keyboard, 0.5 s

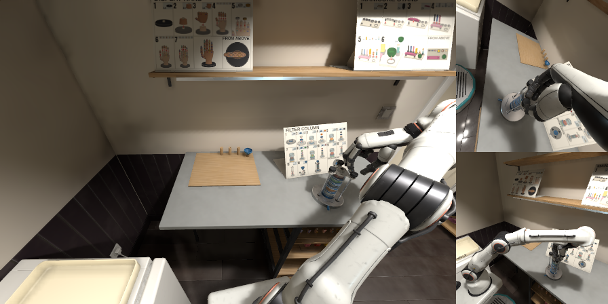R 545 425 480, 0 100 1, -85 -1 52, 20, tips 21 46 177, 33 87 178, 9 87 178, -14 57 93, -30 55 85. Base. Camera 1553, 0 57 82, 100 0 0

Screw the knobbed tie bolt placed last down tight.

> f10 x3 thumb 0 2 0 index 0 -2 0
